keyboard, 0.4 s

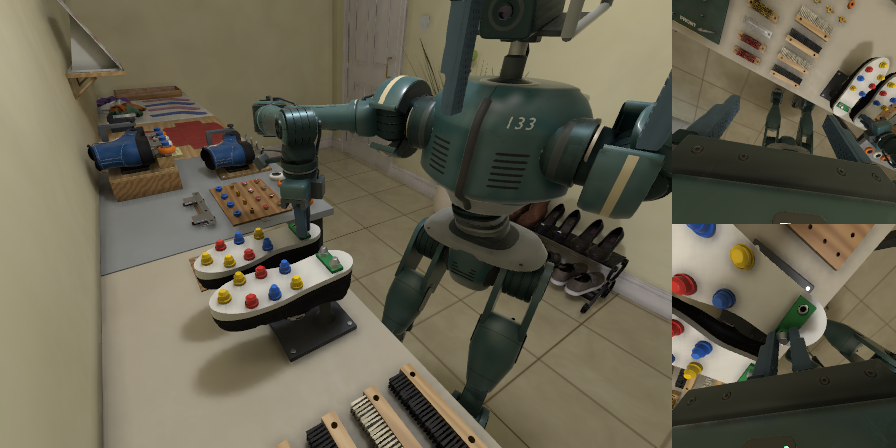R -65 356 571, 1 100 0, 18 0 98, 16. L 136 46 225, 0 100 0, -74 0 68, 110. Base. Camera 527, 0 52 86, 100 -1 0

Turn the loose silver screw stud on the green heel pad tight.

R> a1 w1 e1 z10
